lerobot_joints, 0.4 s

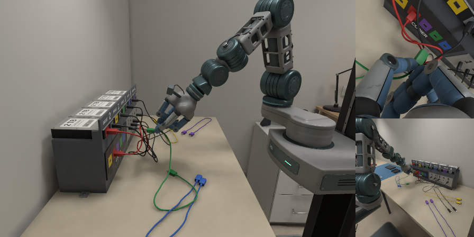R joints 75 -103 16 123 20 2 116, 573 -42 152, 67 -3 -74, -10 -99 -5, 0, tips 0 -7 156, -23 0 95, 0 11 155, 16 0 125. Torso joints 583. Base. Camera 574 665 434, -9 -94 -33, -100 8 3
{"j1.pos": 75.1, "j2.pos": -102.6, "j3.pos": 16.5, "j4.pos": 122.7, "j5.pos": 19.6, "j6.pos": 2.5, "j7.pos": 116.4, "grip.pos": 0, "thumb_x.pos": 0.0, "thumb_y.pos": -7.3, "thumb_z.pos": 155.6, "index_x.pos": -22.8, "index_y.pos": 0.0, "index_z.pos": 95.4, "middle_x.pos": 0.0, "middle_y.pos": 11.4, "middle_z.pos": 154.8, "ring_x.pos": 16.2, "ring_y.pos": 0.0, "ring_z.pos": 125.1, "t1.pos": 582.9, "forward.pos": 0.0, "left.pos": 0.0, "turn_left.pos": 0.0}

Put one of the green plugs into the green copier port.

{"j1.pos": 71.6, "j2.pos": -91.9, "j3.pos": 23.1, "j4.pos": 112.7, "j5.pos": 14.0, "j6.pos": 3.7, "j7.pos": 109.6, "grip.pos": 0, "thumb_x.pos": 0.0, "thumb_y.pos": 2.6, "thumb_z.pos": 150.0, "index_x.pos": -23.7, "index_y.pos": 0.0, "index_z.pos": 98.2, "middle_x.pos": 0.0, "middle_y.pos": -1.3, "middle_z.pos": 146.8, "ring_x.pos": 20.0, "ring_y.pos": 0.0, "ring_z.pos": 120.4, "t1.pos": 581.0, "forward.pos": 0.1, "left.pos": 0.0, "turn_left.pos": 0.0}
